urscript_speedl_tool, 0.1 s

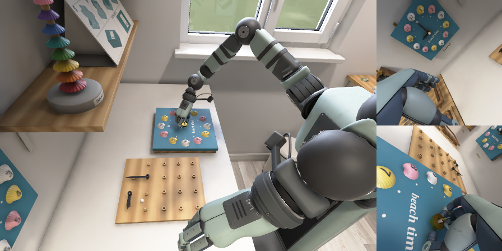R 23 638 702, 0 100 -5, -53 -4 -85, 16, tips 14 19 91, 14 59 91, 5 37 62, -8 33 56. L 65 338 125, 0 100 0, 98 0 19, 81, tips 13 10 103, 18 -89 104, 3 -89 105, -11 -90 102. Base. Camera 672, 4 67 74, 100 -7 0

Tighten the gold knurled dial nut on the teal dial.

speedl(in_tool([0.005, 0.001, -0.001, 0.00, 0.00, -1.93]), a=5) # right
rq_move(204) # right
set_thumb([0.000, 0.000, 0.000]) # right
set_index([0.000, 0.000, 0.000]) # right
set_middle([0.000, 0.000, 0.000]) # right
set_ring([0.000, 0.000, 0.000]) # right
speedl(in_tool([0.000, 0.000, 0.000, 0.00, 0.00, 0.00]), a=5) # left
rq_move(0) # left
set_thumb([0.000, 0.000, 0.000]) # left
set_index([0.000, 0.000, 0.000]) # left
set_middle([0.000, 0.000, 0.000]) # left
set_ring([0.000, 0.000, 0.000]) # left
set_base([0.000, 0.000, 0.00])
